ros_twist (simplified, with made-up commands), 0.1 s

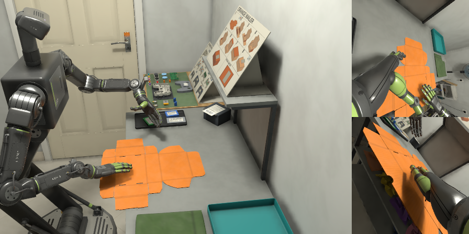R 309 -120 745, 33 8 -94, 74 59 31, 30, tips 56 104 75, 27 143 97, 4 153 101, -17 144 97, -40 123 85. L 457 156 922, -22 -95 -23, -84 6 54, 96, tips 15 36 106, 21 -130 107, 4 -130 108, -13 -131 104, -31 -125 83. Base. Camera 573 -1377 1850, 2 86 -52, 100 -3 -1

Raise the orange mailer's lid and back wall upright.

right_twist: {linear: {x: 0.000, y: 0.000, z: 0.000}, angular: {x: 0.00, y: 0.00, z: 0.00}}
right_gripper: {position: 0.030}
right_thumb: {thumb_x: 0.000, thumb_y: 0.000, thumb_z: 0.000}
right_index: {index_x: 0.000, index_y: 0.000, index_z: 0.000}
right_middle: {middle_x: 0.000, middle_y: 0.000, middle_z: 0.000}
right_ring: {ring_x: 0.000, ring_y: 0.000, ring_z: 0.000}
right_little: {little_x: 0.000, little_y: 0.000, little_z: 0.000}
left_twist: {linear: {x: 0.059, y: 0.012, z: 0.005}, angular: {x: -0.39, y: 0.54, z: 0.24}}
left_gripper: {position: 0.096}
left_thumb: {thumb_x: 0.000, thumb_y: 0.000, thumb_z: 0.000}
left_index: {index_x: 0.000, index_y: 0.000, index_z: 0.000}
left_middle: {middle_x: 0.000, middle_y: 0.000, middle_z: 0.000}
left_ring: {ring_x: 0.000, ring_y: 0.000, ring_z: 0.000}
left_little: {little_x: 0.000, little_y: 0.000, little_z: 0.000}
cmd_vel: {linear: {x: 0.000, y: 0.000}, angular: {z: 0.00}}
